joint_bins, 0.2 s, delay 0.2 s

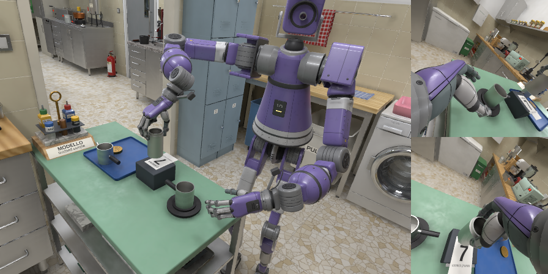R joints 111 69 -110 118 -132 72 -93, 465 -317 1038, 0 0 -100, 88 -47 0, 51, tips 15 13 125, 24 79 125, 7 79 125, -10 43 55. L joints 34 14 -22 75 86 -48 2, 504 -15 925, -18 -91 -38, -98 19 0, 80, tips 15 1 124, 21 -94 125, 4 -95 125, -12 -95 122. Torso joints 516. Base. Camera 1134 267 1486, -78 -44 -45, -52 85 8

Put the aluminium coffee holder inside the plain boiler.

126 104 125 120 127 122 130 97 128 128 128 128 128 128 128 128 128 128 128 128 128 128 128 127 128 128 127 212 128 128 128 128 128 128 128 128 128 128 128 128 129 128 128 128
